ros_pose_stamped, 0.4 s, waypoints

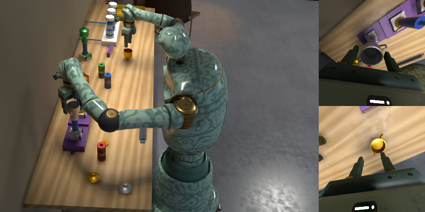R 380 -600 136, 0 0 -100, -31 -95 0, 50. L 577 139 215, 0 0 -100, -71 -71 0, 74. Base. Camera 288 1364 1259, -6 -77 -63, -100 0 9
right_pose: {position: {x: 0.3803, y: -0.6001, z: 0.1363}, orientation: {x: -0.987, y: 0.159, z: -0.001, w: 0.002}}
right_gripper: {position: 0.0497}
left_pose: {position: {x: 0.5771, y: 0.1394, z: 0.2145}, orientation: {x: -0.924, y: 0.382, z: 0.000, w: 0.001}}
left_gripper: {position: 0.0743}
base: {forward: 0.0000, left: 0.0000, turn_left: 0.000}

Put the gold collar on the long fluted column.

right_pose: {position: {x: 0.3803, y: -0.6002, z: 0.1362}, orientation: {x: -0.987, y: 0.159, z: -0.001, w: 0.002}}
left_pose: {position: {x: 0.5542, y: 0.1558, z: 0.2489}, orientation: {x: -0.953, y: 0.298, z: -0.043, w: -0.011}}
base: {forward: -0.0001, left: 0.0000, turn_left: 0.000}
